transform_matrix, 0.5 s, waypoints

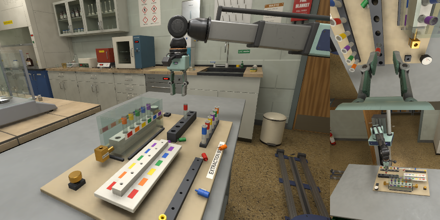R 724 261 1035, 0 0 -100, 100 2 0, 34. Base. Camera 457 888 1193, 44 -84 -32, -89 -45 -3
matrix: -0.015 1.000 0.003 0.724 1.000 0.015 0.002 0.261 0.002 0.003 -1.000 1.035; gripper: 0.034
base: 0.000 0.000 0.000

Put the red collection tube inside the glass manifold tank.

matrix: -0.016 1.000 0.000 0.702 1.000 0.016 -0.001 0.241 -0.001 0.000 -1.000 0.990
